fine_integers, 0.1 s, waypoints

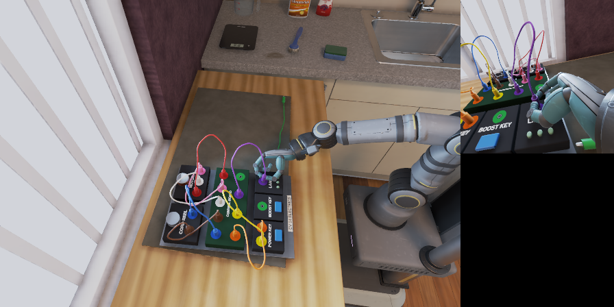R 517 81 962, 32 78 -54, 93 -38 0, 2, tips 15 28 90, 15 48 92, 5 37 53. Base. Camera 548 506 1623, 9 -61 -79, -99 -14 -1
51661,8096,96232,-19638,-13231,-10760,212,1463,2824,8978,1522,4849,9187,541,3742,5275,0,0,0

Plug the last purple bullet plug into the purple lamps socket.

51626,8049,96000,-19608,-13308,-10927,0,1564,3624,8678,1722,4149,8886,541,3745,5265,17,0,5
